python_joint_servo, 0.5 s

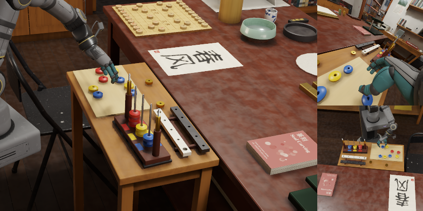R joints -2 21 14 109 126 -63 -30, 490 -20 87, 32 -5 -95, -13 -99 0, 43, tips 13 11 104, 20 67 105, 6 67 105. Torso joints 461. Base. Camera -472 -1236 944, 60 60 -53, 74 -67 6
arm.servo_j([-0.033, 0.372, 0.245, 1.908, 2.202, -1.102, -0.522])
arm.gripper.move(0.043)
arm.move_thumb(0.013, 0.011, 0.104)
arm.move_index(0.020, 0.067, 0.105)
arm.move_middle(0.006, 0.067, 0.105)
torso.move(0.461)
base.move(0.000, 0.000, 0.000)

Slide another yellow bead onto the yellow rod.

arm.servo_j([-0.227, 0.811, 0.288, 1.277, 2.203, -1.366, -0.545])
arm.move_middle(0.005, 0.067, 0.105)
